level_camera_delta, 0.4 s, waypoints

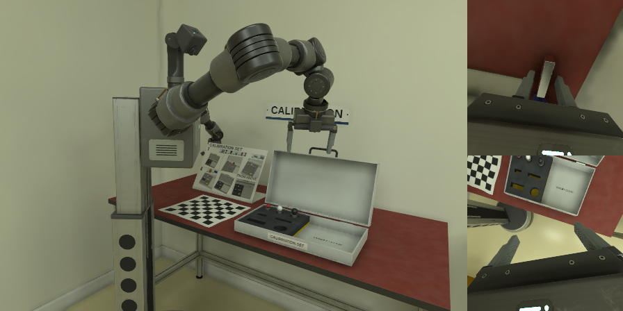R 237 151 960, 2 94 34, 100 0 -6, 110. L -115 515 2033, 0 100 0, 58 0 81, 42. Base. Camera 553, 1 19 98, 100 -3 0

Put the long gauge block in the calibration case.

R500500500 L500500500500500500466 B500500500
